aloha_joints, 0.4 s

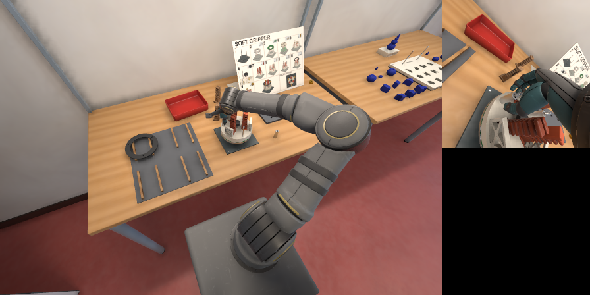R joints 76 50 82 113 -90 47 62, 524 -92 104, 0 -2 -100, 97 -25 0, 28, tips 13 19 104, 20 59 105, 6 59 105. Torso joints 523. Base. Camera 8 130 662, 55 -22 -80, -38 -93 0
[1.320, 0.881, 1.428, 1.977, -1.574, 0.814, 1.074, 0.34, 0.013, 0.019, 0.104, 0.020, 0.059, 0.105, 0.006, 0.059, 0.105, 0.523, 0.000, 0.000, 0.000]

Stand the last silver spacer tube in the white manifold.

[1.341, 0.869, 1.479, 1.956, -1.516, 0.846, 1.023, 0.35, 0.013, 0.019, 0.105, 0.020, 0.059, 0.105, 0.006, 0.059, 0.105, 0.523, 0.000, 0.000, 0.000]
